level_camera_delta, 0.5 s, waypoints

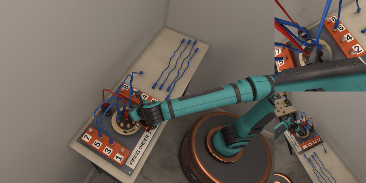R -11 884 458, -42 76 49, 76 0 65, 16. Camera 1014, 2 84 54, 100 -2 0

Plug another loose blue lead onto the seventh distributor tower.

R500503502500500500484
